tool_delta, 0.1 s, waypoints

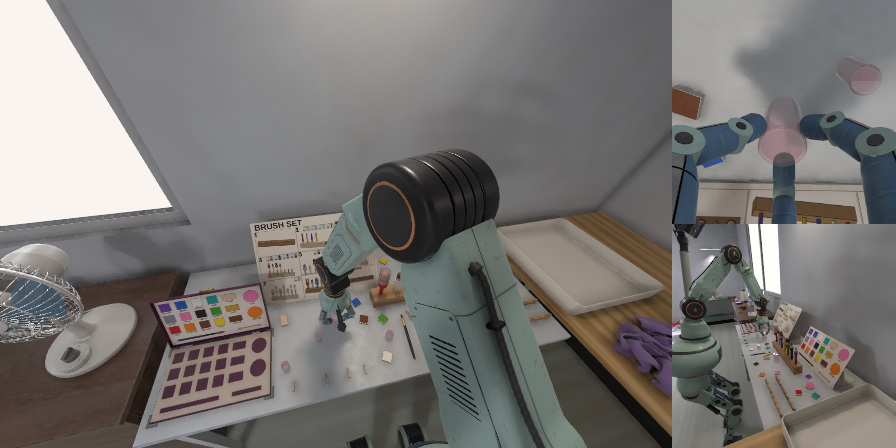R -2 692 337, 1 100 0, -95 1 31, 29, tips 0 -24 146, 19 11 146, -19 11 146. Base. Camera 730, 0 67 75, 100 0 0

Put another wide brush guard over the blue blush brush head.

R500499486500499501485t500508497i490493495m508495496 B500500500
